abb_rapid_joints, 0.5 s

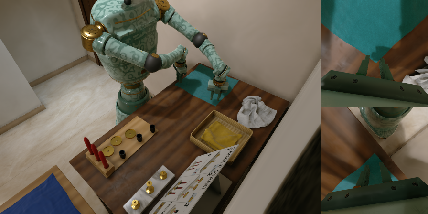R joints 79 -22 -109 76 102 -89 68, 295 177 44, -2 1 -100, -88 48 2, 29. L joints 65 21 -63 64 91 -107 9, 573 177 43, -1 0 -100, 88 47 -1, 29. Torso joints 314. Base. Camera 943 -691 897, -48 50 -72, 74 67 -2
T_ROB_R: MoveAbsJ [79.1,-21.7,-108.6,76.2,102.1,-89.0,67.6], vmax, fine, tool0;
T_ROB_R: g_MoveTo 28.8;
T_ROB_L: MoveAbsJ [64.8,20.8,-63.2,64.1,90.8,-106.8,8.8], vmax, fine, tool0;
T_ROB_L: g_MoveTo 29.0;
Set_torso [313.9];
Set_base [0.0,0.0,0.0];

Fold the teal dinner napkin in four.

T_ROB_R: MoveAbsJ [78.2,-21.5,-109.0,75.5,101.1,-88.3,66.6], vmax, fine, tool0;
T_ROB_L: MoveAbsJ [64.4,20.2,-63.2,62.7,89.7,-105.5,7.5], vmax, fine, tool0;
